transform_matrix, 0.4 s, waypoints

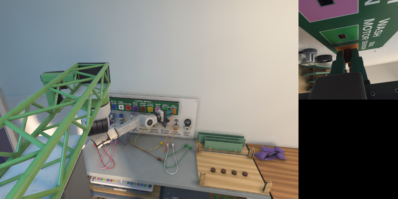R 842 -431 255, 53 -85 1, 0 1 100, 15. Base. Camera -386 -212 930, 91 -4 -42, -4 -100 0
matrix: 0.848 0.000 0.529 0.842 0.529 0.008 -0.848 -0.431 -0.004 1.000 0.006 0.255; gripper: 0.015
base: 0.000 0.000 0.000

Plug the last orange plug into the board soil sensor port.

matrix: 0.846 0.000 0.533 0.846 0.533 0.007 -0.846 -0.432 -0.004 1.000 0.006 0.254; gripper: 0.000
base: 0.001 0.000 0.000
